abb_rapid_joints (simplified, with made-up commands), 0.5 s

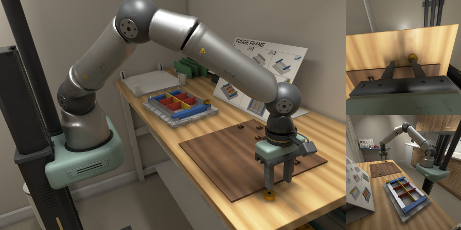R joints 60 50 18 81 -18 52 -126, 446 -457 41, 0 0 -100, -100 2 0, 46. Torso joints 542. Camera 32 -884 513, 31 85 -42, 91 -39 -12
MoveAbsJ [59.8,50.0,18.0,81.1,-17.6,51.7,-125.8], v10, fine, tool0;
g_MoveTo 46.2;
Set_torso [542.4];

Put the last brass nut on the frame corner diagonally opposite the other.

MoveAbsJ [62.9,48.7,19.7,84.6,-19.2,50.0,-133.2], v50, fine, tool0;
